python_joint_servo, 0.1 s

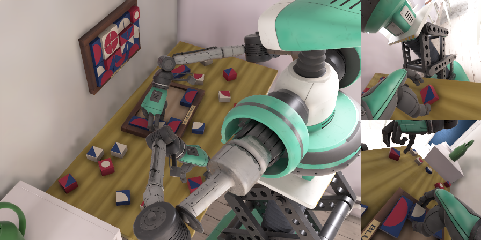R joints 68 16 -74 74 92 -66 -58, 471 78 46, 3 1 -100, -28 96 0, 39, tips 15 18 124, 24 71 126, 7 71 125, -10 43 56, -22 42 51. L joints 35 80 -55 135 103 -72 -85, 224 190 57, 1 0 -100, 63 78 0, 56, tips 15 -11 125, 24 -83 126, 7 -82 125, -10 -40 66, -21 -39 60. Torso joints 264. Base. Camera -163 788 1045, 42 -56 -72, -79 -61 1
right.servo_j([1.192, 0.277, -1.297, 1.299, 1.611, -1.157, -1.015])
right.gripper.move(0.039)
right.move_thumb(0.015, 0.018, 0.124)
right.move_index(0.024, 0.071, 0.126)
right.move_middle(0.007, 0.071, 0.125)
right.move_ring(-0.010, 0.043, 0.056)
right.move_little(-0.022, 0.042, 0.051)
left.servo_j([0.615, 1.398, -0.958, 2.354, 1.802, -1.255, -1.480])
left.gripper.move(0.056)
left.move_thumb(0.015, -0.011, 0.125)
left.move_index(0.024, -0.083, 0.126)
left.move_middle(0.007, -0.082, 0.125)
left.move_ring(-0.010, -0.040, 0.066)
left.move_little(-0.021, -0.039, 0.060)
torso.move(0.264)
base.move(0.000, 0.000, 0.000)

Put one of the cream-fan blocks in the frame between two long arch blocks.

right.servo_j([1.180, 0.269, -1.302, 1.287, 1.603, -1.146, -1.023])
right.gripper.move(0.024)
right.move_thumb(0.016, 0.032, 0.122)
right.move_index(0.023, 0.065, 0.124)
right.move_middle(0.006, 0.065, 0.124)
right.move_ring(-0.010, 0.044, 0.055)
right.move_little(-0.021, 0.041, 0.051)
left.move_thumb(0.016, -0.011, 0.125)
